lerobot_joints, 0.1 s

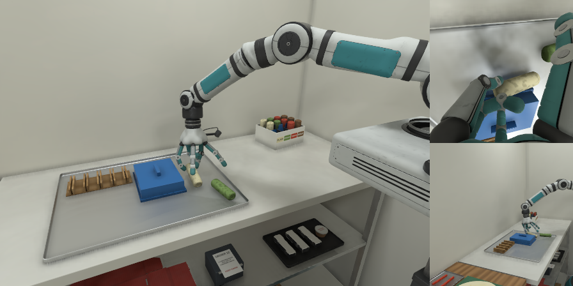R joints -32 71 53 9 63 -94, 614 388 906, -17 5 -98, -51 85 13, 94, tips 0 -7 146, 111 -36 130, 69 95 129, -25 33 147, 20 6 93. Torso joints 809. Base. Camera -224 679 1375, 84 -38 -39, -41 -91 0
{"j1.pos": -32.1, "j2.pos": 71.4, "j3.pos": 53.0, "j4.pos": 8.7, "j5.pos": 62.7, "j6.pos": -93.6, "grip.pos": 60, "thumb_x.pos": 0.0, "thumb_y.pos": -7.1, "thumb_z.pos": 146.2, "index_x.pos": 111.1, "index_y.pos": -36.3, "index_z.pos": 129.5, "middle_x.pos": 68.7, "middle_y.pos": 95.1, "middle_z.pos": 129.4, "ring_x.pos": -24.7, "ring_y.pos": 33.0, "ring_z.pos": 147.0, "little_x.pos": 19.6, "little_y.pos": 6.5, "little_z.pos": 92.9, "t1.pos": 809.4, "forward.pos": 0.0, "left.pos": 0.0, "turn_left.pos": 0.0}

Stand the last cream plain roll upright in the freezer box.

{"j1.pos": -33.2, "j2.pos": 65.9, "j3.pos": 58.6, "j4.pos": 7.5, "j5.pos": 63.3, "j6.pos": -91.7, "grip.pos": 50, "thumb_x.pos": 0.0, "thumb_y.pos": -3.7, "thumb_z.pos": 144.4, "index_x.pos": 111.2, "index_y.pos": -36.6, "index_z.pos": 129.4, "middle_x.pos": 68.6, "middle_y.pos": 95.2, "middle_z.pos": 129.4, "ring_x.pos": -21.3, "ring_y.pos": 27.8, "ring_z.pos": 145.5, "little_x.pos": 19.5, "little_y.pos": 6.5, "little_z.pos": 92.9, "t1.pos": 809.5, "forward.pos": 0.0, "left.pos": 0.0, "turn_left.pos": 0.0}
